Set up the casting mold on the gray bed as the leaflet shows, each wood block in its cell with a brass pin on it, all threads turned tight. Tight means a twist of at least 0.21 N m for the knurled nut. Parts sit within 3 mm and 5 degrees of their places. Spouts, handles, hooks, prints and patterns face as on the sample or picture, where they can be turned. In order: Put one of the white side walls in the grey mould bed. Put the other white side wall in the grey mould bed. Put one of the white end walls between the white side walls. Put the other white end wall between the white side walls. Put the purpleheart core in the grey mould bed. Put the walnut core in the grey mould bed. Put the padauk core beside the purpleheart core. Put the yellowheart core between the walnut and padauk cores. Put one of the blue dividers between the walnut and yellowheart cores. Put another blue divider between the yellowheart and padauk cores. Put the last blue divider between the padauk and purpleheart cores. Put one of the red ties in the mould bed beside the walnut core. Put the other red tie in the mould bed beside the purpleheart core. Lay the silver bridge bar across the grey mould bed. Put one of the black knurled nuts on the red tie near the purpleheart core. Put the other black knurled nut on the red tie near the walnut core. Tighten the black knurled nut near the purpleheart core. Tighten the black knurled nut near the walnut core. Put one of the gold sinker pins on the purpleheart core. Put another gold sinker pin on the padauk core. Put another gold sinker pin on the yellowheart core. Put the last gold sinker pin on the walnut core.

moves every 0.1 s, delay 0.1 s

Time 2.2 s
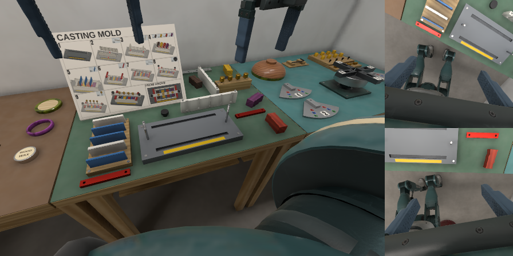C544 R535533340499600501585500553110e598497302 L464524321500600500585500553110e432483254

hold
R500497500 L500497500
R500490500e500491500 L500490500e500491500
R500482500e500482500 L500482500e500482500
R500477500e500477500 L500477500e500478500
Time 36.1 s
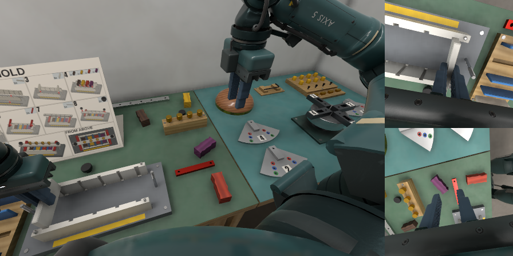C544 R526560335499600500528500404028e595534325 L418596291500600501404500471008e381512231

L500517500
L500520500
L500516499
L500510500e502502505
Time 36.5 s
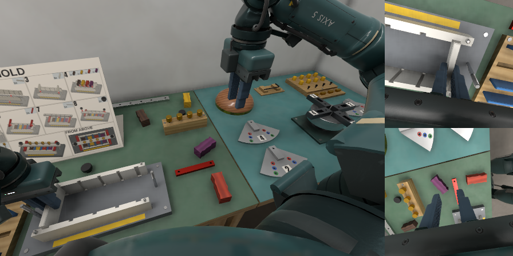C544 R526560335499600500528500404028e594534325 L418602291500600500404500471008e381516233

hold
L500501500500500500515
hold
hold
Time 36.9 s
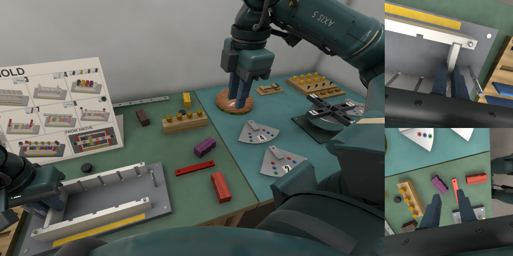C544 R526560335499600500528500404028e594534325 L418605291500600500404500471010e381516234

hold
hold
hold
L500493500
L500485500
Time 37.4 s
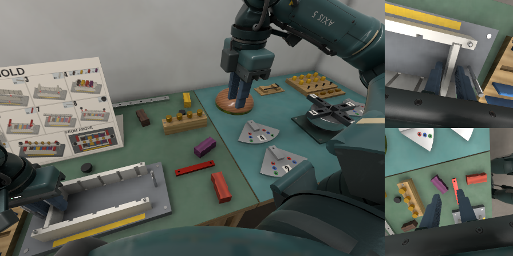C544 R526560335499600500528500404028e594534325 L418605290500600500404500471023e381516234

L500473501
L499463501
L497464501500503501500
L492471502500507501500
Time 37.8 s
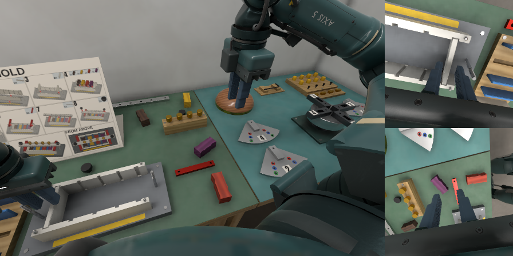C544 R526560335499600500528500404028e594534325 L418594291500600501404500471023e381512231

L482484506500517500500
L473495510500526500506e495506493
L466503511500532500500e494510495
L463505512500536500500e494513497
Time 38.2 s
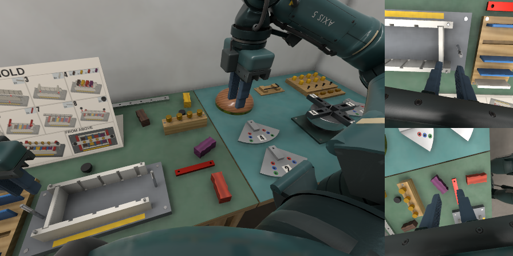C544 R526560335499600500528500404028e594534325 L411586293500600501400500495027e380511227

L462506513500538500500e494514499
L462506513500537500500e496512501
L462505513501537500500
L462505513501538501500
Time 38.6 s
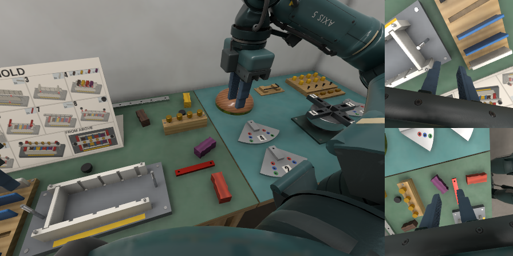C544 R526560335499600500528500404028e595534325 L395588298501600500411500547029e378517227

L463505513500537501500
L464506513500537500500
L469510511500532500500
L475515508501524501500
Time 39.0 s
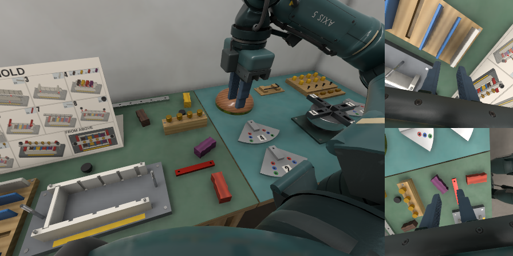C544 R526560335499600500528500404028e594534325 L379591304501600500449501586029e377522230

L486516504501514501500
L495514502
L500508500500501500500
L500503500
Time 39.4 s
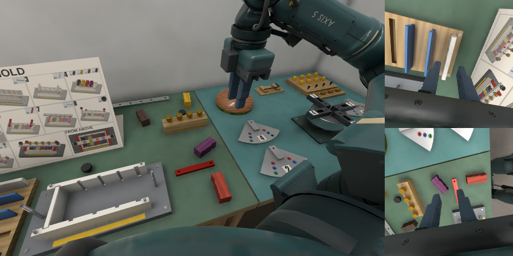C544 R526560335499600500528500404028e595534325 L372597306501600500470500596029e377527232

hold
hold
L501505499
L501512499500500501500
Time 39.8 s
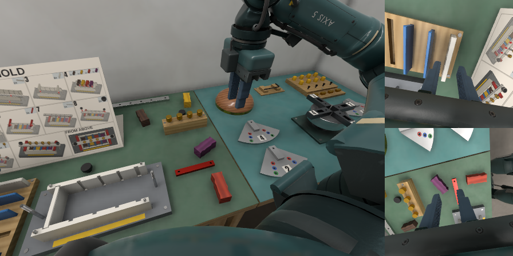C544 R526560335499600500528500404028e594534325 L372598306501600500470500596029e377528232

L500519499499500501500
L501522499499500501500
L501520500e501505504
L500515500
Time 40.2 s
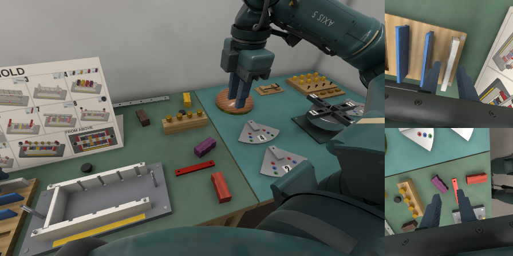C544 R526560335499600500528500404028e594534325 L372606306499600499471501596029e377530233

L499507500
hold
hold
L501500500500500500470
hold
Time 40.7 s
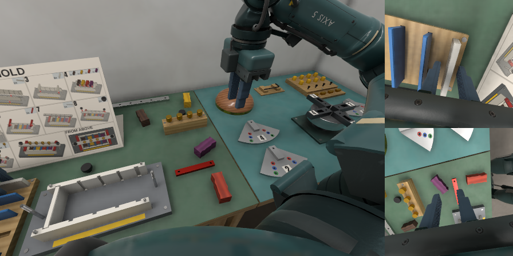C544 R526560335499600500528500404028e594534325 L372609306499600499470500596029e377532234

hold
hold
hold
hold
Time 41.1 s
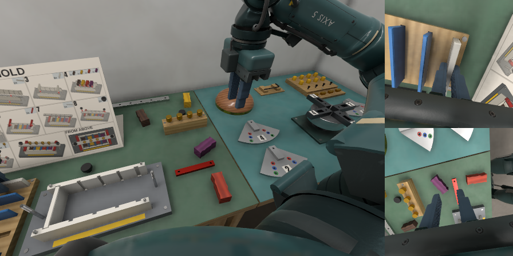C544 R526560335499600500528500404028e594534325 L372609306499600499470500596009e377532234

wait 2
L500492500
L500482500
L502467500500499500500
L506456500500497500500
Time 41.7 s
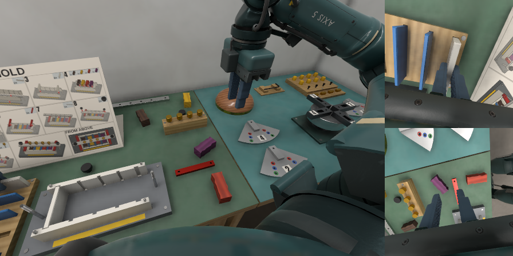C544 R526560335499600500528500404028e595534325 L372605306499600499471500596008e377530233

L519454500500490500500
L535459500500483500500
L550475500500476500500e507478502
L561489500500471499500e509481507
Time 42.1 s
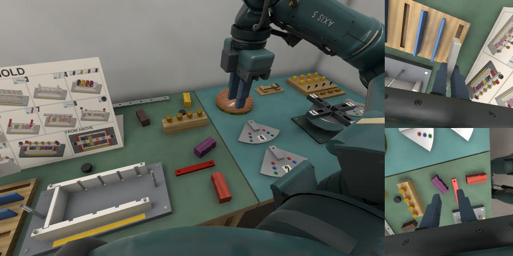C544 R526560335499600500528500404028e594534325 L380587306499600500457500590008e378521231

L564498499500468499500e510485512
L566500499500467499500e513485517
L566501499500467500500
L566501499500467500500
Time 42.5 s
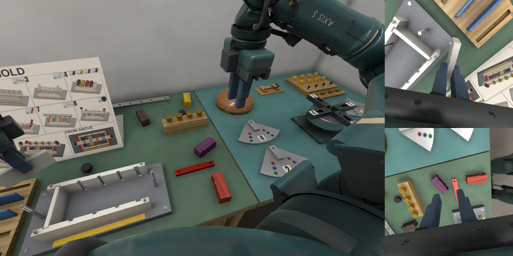C544 R526560335499600500528500404028e594534325 L407584305499600500422499563008e383514236

L566501499500467499500
L565501499500467499500
L564501500500467499500e534483529
L564502500500468500500
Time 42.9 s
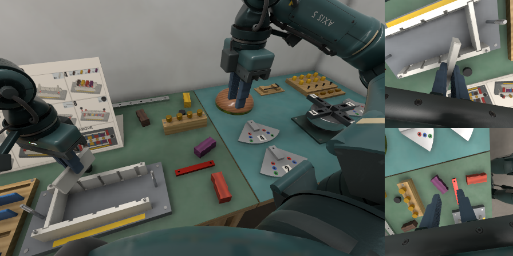C544 R526560335499600500528500404028e594534325 L432585305499600500403499525008e393507248

L556506499500472500500
L546511500500476499500
L528514500500484499500
L514514500500492500500
